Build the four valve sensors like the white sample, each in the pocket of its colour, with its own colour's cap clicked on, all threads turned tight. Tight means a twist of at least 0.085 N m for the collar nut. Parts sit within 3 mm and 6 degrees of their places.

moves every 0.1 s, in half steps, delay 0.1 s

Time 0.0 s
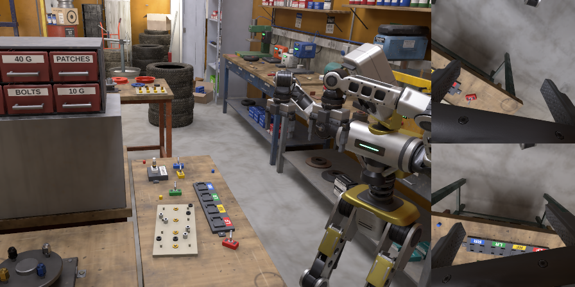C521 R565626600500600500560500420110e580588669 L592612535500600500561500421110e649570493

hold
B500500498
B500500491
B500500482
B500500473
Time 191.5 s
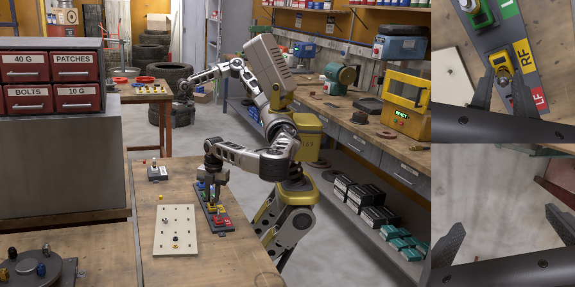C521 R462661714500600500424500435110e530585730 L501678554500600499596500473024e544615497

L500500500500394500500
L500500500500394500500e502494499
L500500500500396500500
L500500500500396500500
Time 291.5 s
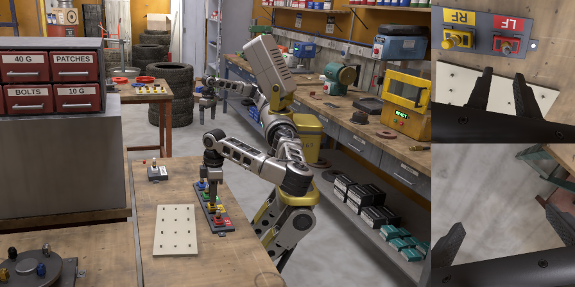C521 R494657727500600498453498412110e559620753 L500663532500600500513500401029e560623494

R499496498
R500496500503498501500
hold
hold
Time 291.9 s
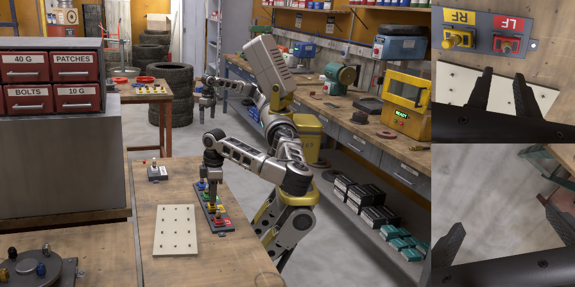C521 R493656727500600500455500411110e558619753 L500663532500600500513500401029e560623494

hold
B500500502
B500500510
B501500523
R497500499 B502500535
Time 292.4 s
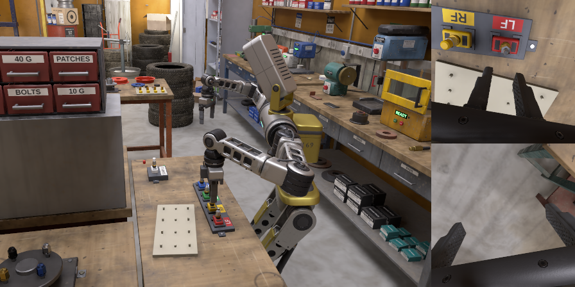C521 R492656726500600500456500410110e557619752 L501663531500600500515500401029e561623493

L501500497 B502500546
R499500498 B502500556
L502500499 B502500564
R499500498 B503500570
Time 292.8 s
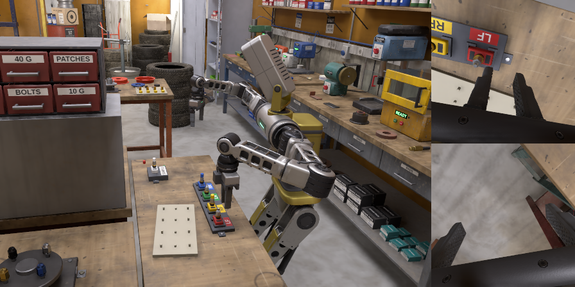C521 R478656713500600500469500405110e538619748 L514663521500600500528500404029e579623492

B503500573
B503500575
B503501574
B503501571
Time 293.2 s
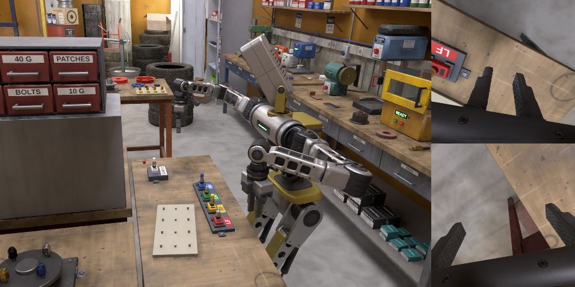C521 R459656688500600500491500400110e510619735 L537663509500600500549500413029e607623495

B502500566
B502500559
B502500550
B502500540
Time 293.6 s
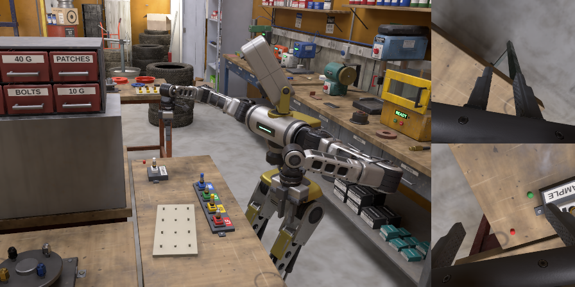C521 R448656664500600500509500400110e487619718 L558663503500600500564500423029e631623503

R501500502 B501500529
B500500517
R500500504 L498500501
R499500503
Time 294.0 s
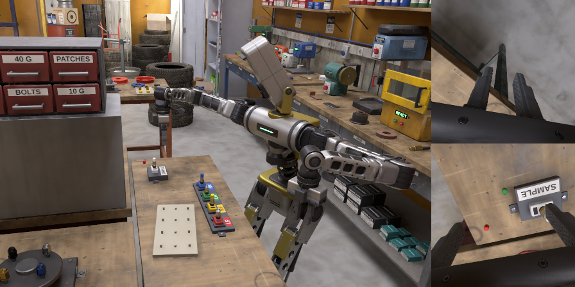C521 R444656649500600500521500402110e478619709 L572663501500600500572500431029e642623509

L498500501
hold
hold
R500506500500510500460
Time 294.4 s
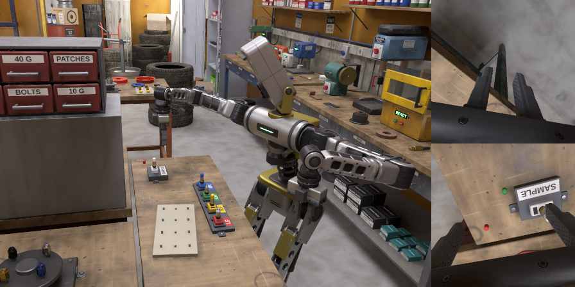C521 R444656649500600500521500402110e479619710 L571663501500600500572500431029e642623508

R500514500500522500460
R500520500500530500460
R502522499500534500460
R502522499500536500469
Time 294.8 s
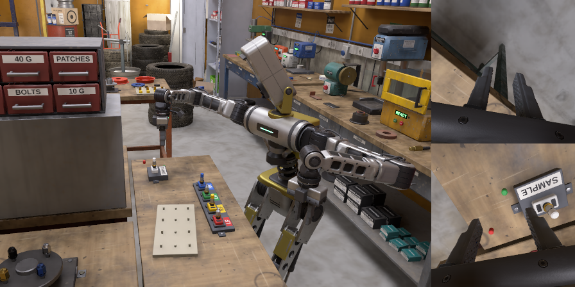C521 R444659649500600500503500400046e479620710 L571663501500600500572500431029e642623508

R500522500500536500500
R499524498500536500500
R500524500500536500500
R502524499500536500500
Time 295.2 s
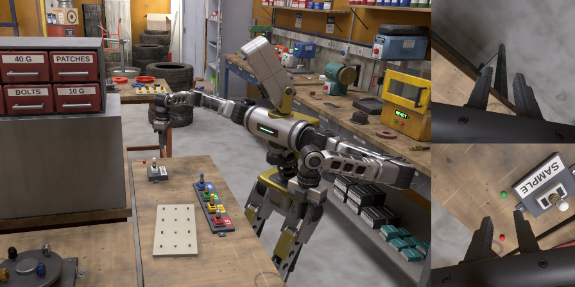C521 R444663649500600500479500402029e479621711 L571663501500600500572500431029e642623508

R502524499500536500500
R500522500500534500500
R500522500500534500500
R499522498500536500500
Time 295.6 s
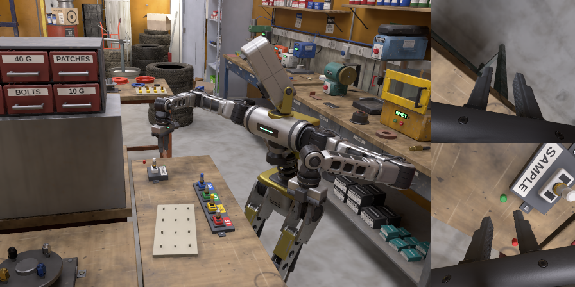C521 R444669649500600501453500412029e479622711 L571663501500600500572500431029e642623508

R499522498500536500500
R500522500500536500500
R502524499498536501500
R502524499500536500500
